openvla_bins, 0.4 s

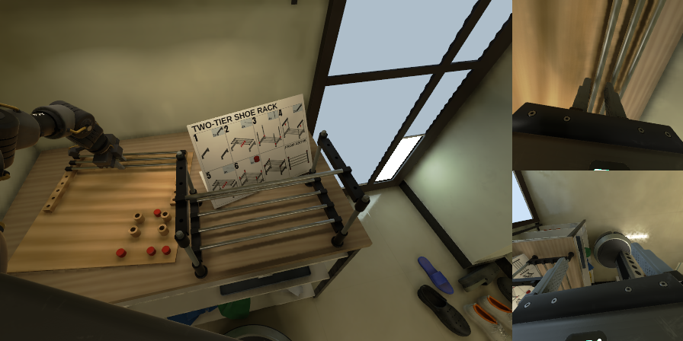R 482 84 335, 0 65 76, 34 71 -61, 110. L -515 -29 871, -1 40 92, -6 -92 40, 24. Head 13 49. Camera 703, 0 -65 -76

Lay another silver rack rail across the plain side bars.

128 128 128 128 128 128 255 128 130 134 128 128 128 57 128 128
